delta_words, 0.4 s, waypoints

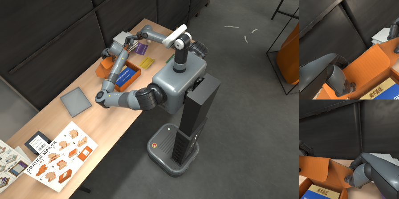R -228 1166 1179, -43 70 -57, -77 5 64, 0, tips 17 39 123, 24 53 125, 6 53 124, -13 52 120. L -336 1130 1039, -4 100 3, 76 5 -64, 38, tips 17 -21 122, 26 -76 124, 6 -77 123, -15 -79 121. Base. Camera 2237, -3 86 51, 100 4 0

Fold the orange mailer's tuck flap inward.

R right 0 tipaway 0 open 1t504528486i498482491m500497499r500496498 L left 1 open 26t500520501i501495501m500495501r500496500 B500500500
